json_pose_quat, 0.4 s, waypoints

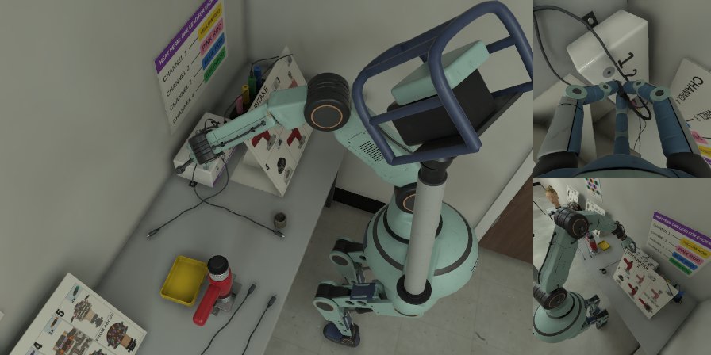R 598 43 145, 38 -47 -79, 47 -64 61, 8, tips 0 -15 144, 10 5 145, -10 5 145. Base. Camera 53 814 1276, 23 -54 -81, -92 -39 0
{"arm": {"position": [0.598, 0.043, 0.145], "rotation": [0.300, 0.899, 0.298, 0.114], "gripper": 0.008, "thumb": [0.000, -0.015, 0.144], "index": [0.010, 0.005, 0.145], "middle": [-0.010, 0.005, 0.145]}, "base": [0.000, 0.000, 0.000]}

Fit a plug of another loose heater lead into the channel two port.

{"arm": {"position": [0.602, -0.002, 0.127], "rotation": [0.326, 0.905, 0.252, 0.106], "thumb": [0.000, 0.000, 0.136], "index": [-0.017, -0.005, 0.125], "middle": [0.018, -0.006, 0.124]}, "base": [-0.001, 0.000, 0.000]}
